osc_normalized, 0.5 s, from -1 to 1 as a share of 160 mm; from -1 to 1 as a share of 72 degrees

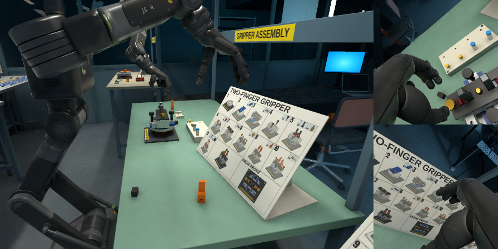R 510 -420 329, 0 0 -100, 100 0 0, 96, tips 15 -12 123, 21 106 124, 4 106 125, -13 107 122, -28 104 102. L 381 53 196, 0 0 -100, -100 1 0, 38, tips 15 -21 124, 24 -73 125, 6 -73 125, -10 -40 66, -21 -39 59. Base. Camera 296 -995 429, 19 92 -35, 98 -20 0

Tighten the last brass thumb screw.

[0.000, 0.000, 0.000, 0.000, 0.000, 0.000, -1.00, 0.000, 0.000, 0.000, 0.000, 0.000, 0.000, 0.000, 0.000, 0.000, 0.000, 0.000, 0.000, 0.000, 0.000, 0.000, -0.001, 0.063, -0.193, 0.001, 0.001, 0.446, 0.22, 0.000, 0.000, 0.000, 0.000, 0.000, 0.000, 0.000, 0.000, 0.000, 0.000, 0.000, 0.000, 0.000, 0.000, 0.000, 0.000, 0.000, 0.000]
